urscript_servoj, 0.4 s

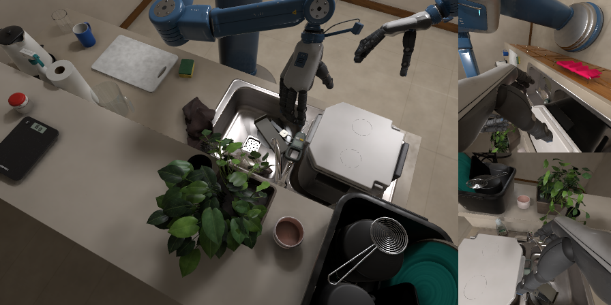R joints 82 29 -74 97 49 -102 128, 848 -93 500, 27 33 -90, 49 -85 -17, 136, tips 21 -16 175, 30 149 177, 6 149 178, -18 150 173, -39 147 146. L joints 79 58 -79 93 125 -74 -136, 738 256 432, 48 -47 -74, 82 53 21, 136, tips 21 16 175, 30 -148 177, 5 -149 178, -18 -149 172, -39 -144 148. Torso joints 550. Camera 1258 -505 1242, -41 12 -91, 32 95 -2
servoj([1.4370, 0.5048, -1.2911, 1.6890, 0.8588, -1.7755, 2.2412]) # right
rq_move(0) # right
set_thumb([0.021, -0.016, 0.175]) # right
set_index([0.030, 0.149, 0.177]) # right
set_middle([0.006, 0.149, 0.178]) # right
set_ring([-0.018, 0.150, 0.173]) # right
set_little([-0.039, 0.147, 0.146]) # right
servoj([1.3781, 1.0136, -1.3764, 1.6240, 2.1822, -1.2904, -2.3807]) # left
rq_move(0) # left
set_thumb([0.021, 0.016, 0.175]) # left
set_index([0.030, -0.148, 0.177]) # left
set_middle([0.005, -0.149, 0.178]) # left
set_ring([-0.018, -0.149, 0.172]) # left
set_little([-0.039, -0.144, 0.148]) # left
set_torso([0.550])

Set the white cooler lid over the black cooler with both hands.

servoj([1.4357, 0.5100, -1.2895, 1.6920, 0.8594, -1.7751, 2.2382]) # right
rq_move(1) # right
set_thumb([0.022, -0.016, 0.175]) # right
set_index([0.030, 0.148, 0.177]) # right
set_ring([-0.018, 0.149, 0.173]) # right
set_little([-0.039, 0.146, 0.146]) # right
servoj([1.3780, 1.0118, -1.3753, 1.6277, 2.1804, -1.2878, -2.3754]) # left
set_thumb([0.021, 0.016, 0.176]) # left
set_middle([0.005, -0.150, 0.178]) # left
set_little([-0.040, -0.147, 0.146]) # left
